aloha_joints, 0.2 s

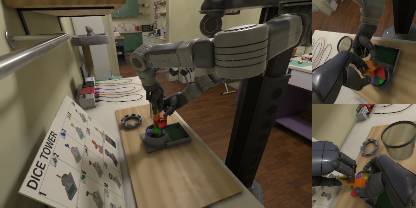R joints 31 -28 -62 107 -65 -50 144, 422 -26 129, 78 47 -42, 33 -87 -36, 35, tips 17 12 125, 15 81 126, 6 43 74, -10 40 66, -21 39 59. L joints 13 84 -97 72 107 -74 -74, 451 -4 167, 16 20 -97, 61 75 26, 18, tips 18 -30 124, 24 -63 125, 6 -62 125, -9 -40 59, -21 -41 54. Torso joints 632. Base. Camera 628 560 502, -27 -85 -46, -95 32 -4
[0.228, 1.458, -1.696, 1.262, 1.875, -1.293, -1.287, 0.19, 0.018, -0.030, 0.124, 0.024, -0.063, 0.125, 0.006, -0.062, 0.125, -0.009, -0.040, 0.059, -0.021, -0.041, 0.054, 0.549, -0.495, -1.079, 1.867, -1.142, -0.865, 2.506, 0.37, 0.017, 0.012, 0.125, 0.015, 0.081, 0.126, 0.006, 0.043, 0.074, -0.010, 0.040, 0.066, -0.021, 0.039, 0.059, 0.632, 0.000, 0.000, 0.000]

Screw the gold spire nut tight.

[0.214, 1.453, -1.688, 1.244, 1.879, -1.329, -1.366, 0.03, 0.018, -0.061, 0.111, 0.022, -0.049, 0.121, 0.006, -0.049, 0.119, -0.010, -0.041, 0.058, -0.021, -0.041, 0.052, 0.555, -0.490, -1.082, 1.844, -1.159, -0.874, 2.514, 0.21, 0.001, 0.025, 0.122, 0.015, 0.081, 0.126, 0.006, 0.043, 0.074, -0.010, 0.040, 0.066, -0.021, 0.039, 0.059, 0.632, 0.000, 0.000, 0.000]
